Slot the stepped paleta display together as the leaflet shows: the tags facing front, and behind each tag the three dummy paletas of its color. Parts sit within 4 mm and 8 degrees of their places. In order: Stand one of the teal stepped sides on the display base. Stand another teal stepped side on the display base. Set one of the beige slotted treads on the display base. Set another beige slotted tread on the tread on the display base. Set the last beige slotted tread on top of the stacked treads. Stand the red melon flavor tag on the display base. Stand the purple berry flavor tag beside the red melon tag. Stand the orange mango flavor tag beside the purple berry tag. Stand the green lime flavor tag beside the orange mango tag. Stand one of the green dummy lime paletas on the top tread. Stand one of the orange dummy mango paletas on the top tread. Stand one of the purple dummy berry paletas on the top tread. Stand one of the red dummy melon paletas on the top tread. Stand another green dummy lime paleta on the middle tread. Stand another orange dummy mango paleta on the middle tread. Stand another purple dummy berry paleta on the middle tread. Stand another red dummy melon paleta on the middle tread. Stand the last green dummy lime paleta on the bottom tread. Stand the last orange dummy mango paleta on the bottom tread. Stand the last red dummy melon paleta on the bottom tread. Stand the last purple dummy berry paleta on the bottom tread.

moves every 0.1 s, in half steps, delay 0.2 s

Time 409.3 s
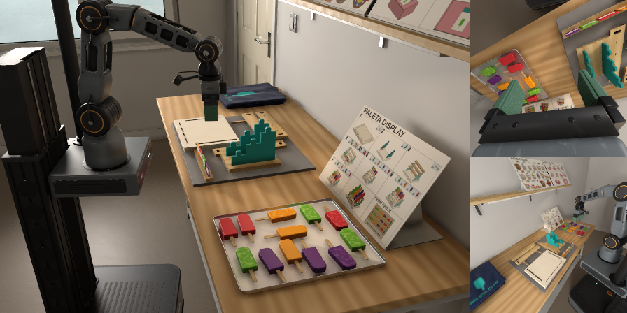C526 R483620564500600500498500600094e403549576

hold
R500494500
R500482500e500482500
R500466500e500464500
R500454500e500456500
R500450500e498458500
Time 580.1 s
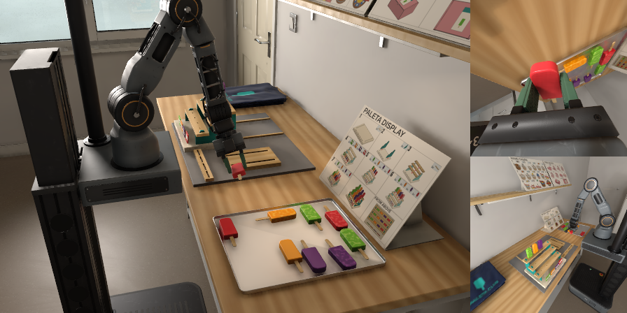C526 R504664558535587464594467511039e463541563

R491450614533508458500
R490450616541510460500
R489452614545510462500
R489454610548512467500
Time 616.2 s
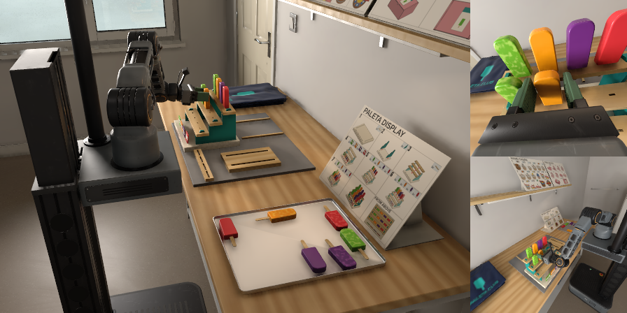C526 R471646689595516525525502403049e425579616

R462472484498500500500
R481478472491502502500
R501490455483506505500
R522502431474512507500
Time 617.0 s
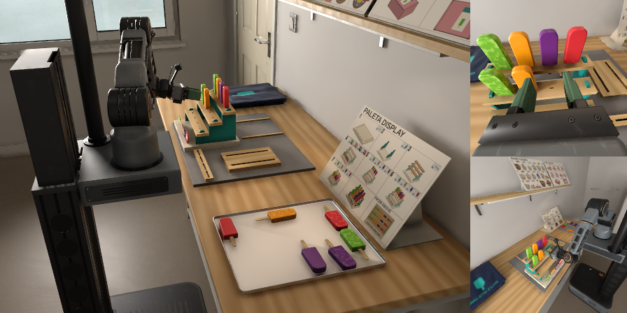C526 R466642672596525514518484403049e422566609

R560524359458536524500
R558524357462540525500
R556524356466542528500
R554524358471546531500
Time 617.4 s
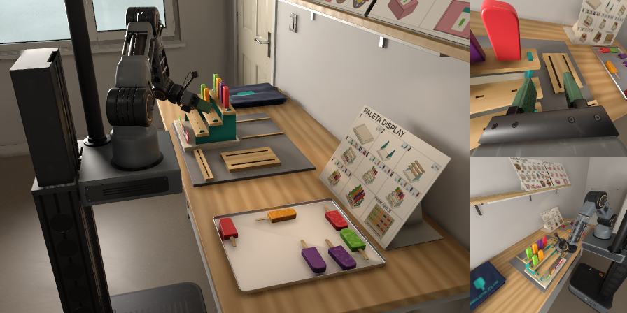C526 R479647642590539482502455411049e431558603

R554522358475550534500
R552524360482554535500
R552524360488560536500
R549524361497564534500
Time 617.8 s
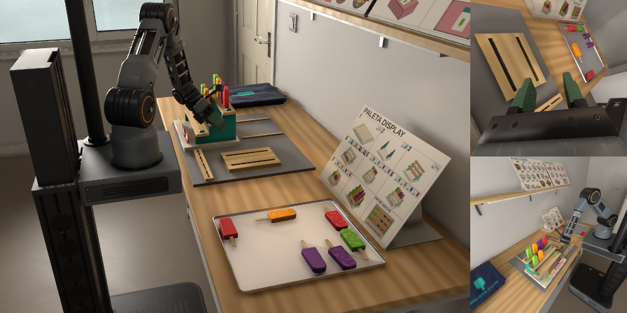C526 R491652611567549445487434426049e445555598

R549524365503566533500
R547522373510566529500
R546522375517566524500
R548524375524566521500
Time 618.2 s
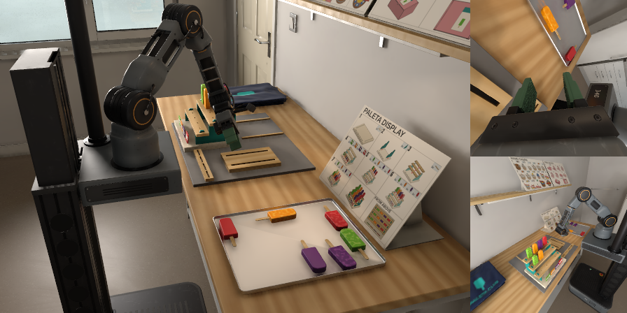C526 R502658580520559422474427437049e465555587

R550526378527566516500
R552524380529562508500
R553524380533560501500
R558526377534556495500
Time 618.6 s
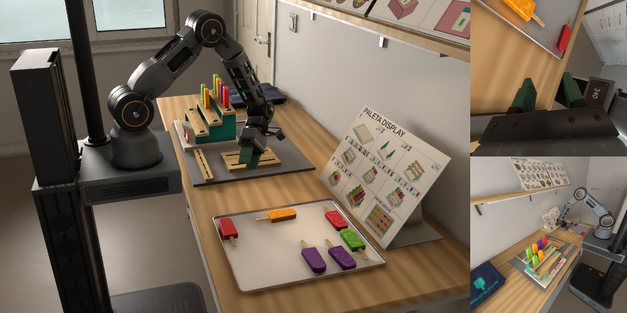C526 R513663553472571436455431443049e483558566

R562526378533550488500
R562524380532544482500
R564524378529540477500
R566526379526536473500
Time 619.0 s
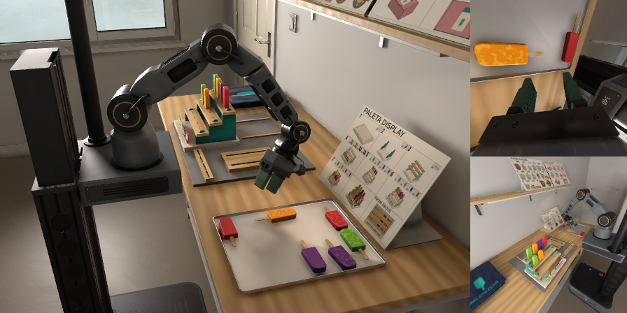C526 R525668526454584473431446452049e492564541

R568526377523530468500
R567524375519524465500
R563522382516520464500
R555522403511514468500
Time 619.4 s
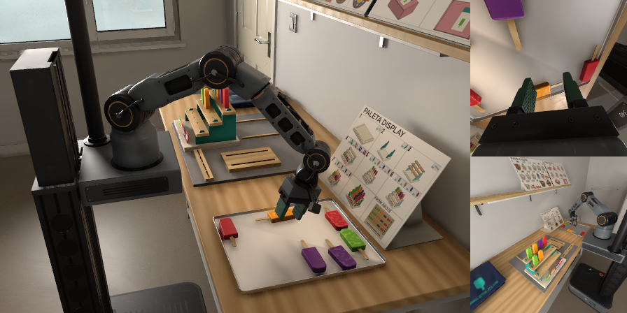C526 R540674498468595504411472465049e493574518

R545524423505510475500
R531528451503506484500
R517530477502502490500
R508520493
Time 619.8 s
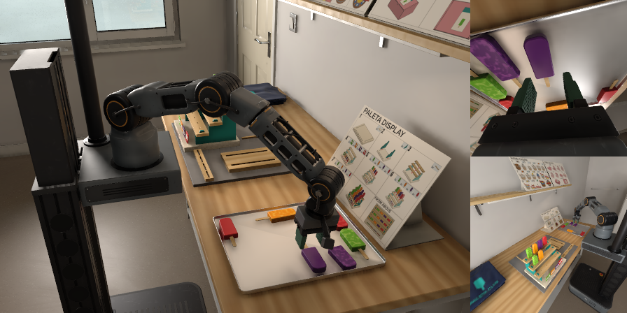C526 R551678476492598516403496475049e492587504

hold
hold
hold
hold
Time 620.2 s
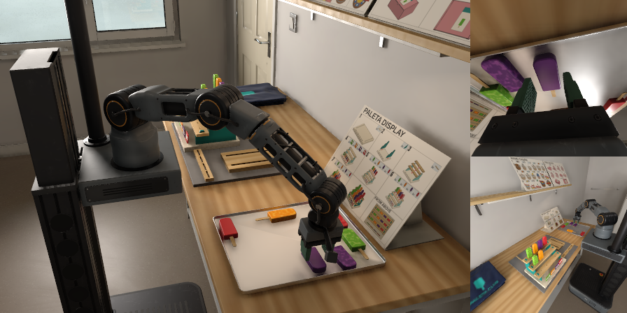C526 R553683473496598517403500475049e492593502

hold
R502500502
hold
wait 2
R500504500
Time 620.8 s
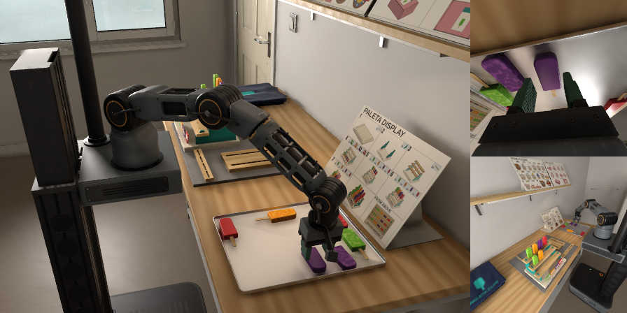C526 R554683473496599517403500475049e492593502

R500508502
R498510502
R498510502
R498512500
R500512500
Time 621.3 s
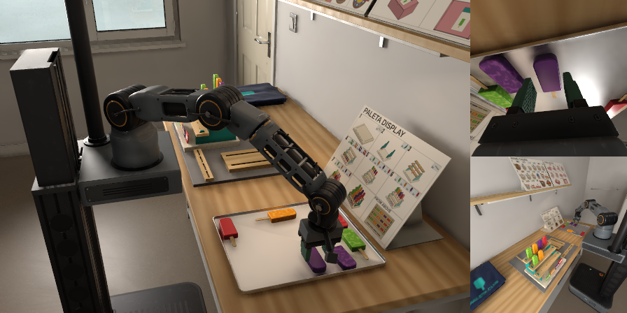C526 R554684473496599517403500475049e493593502

R500510500
R500510500
R500512500
R500512500
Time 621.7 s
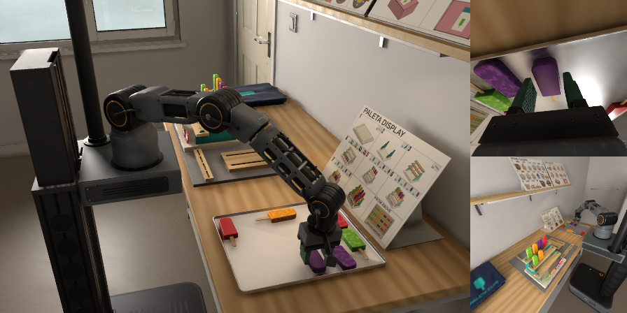C526 R553687473496599517403500475049e493595502

R500510500
R500508500
hold
hold
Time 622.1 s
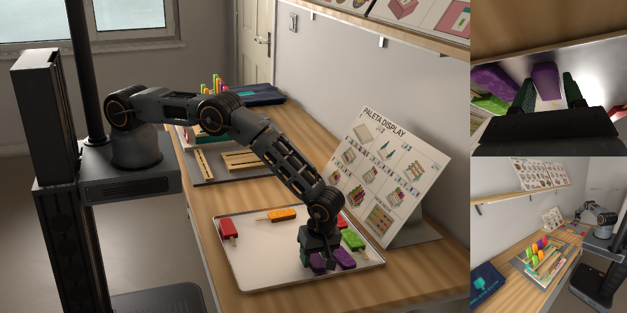C526 R553689473496599517403500475049e493597502

R500500500
hold
R500500500500500502460
R500500500500500502460
R500500500500500500460
hold
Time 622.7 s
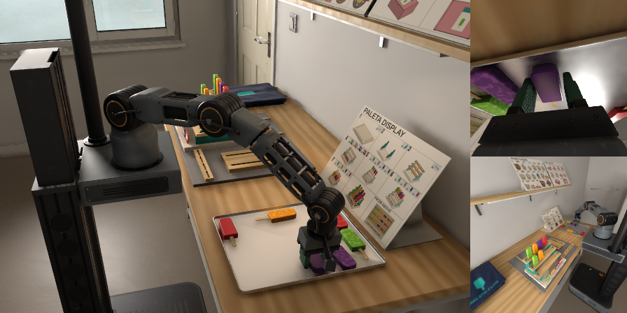C526 R553690473495599516403500475049e493598502

R500500500500500500460
hold
hold
hold
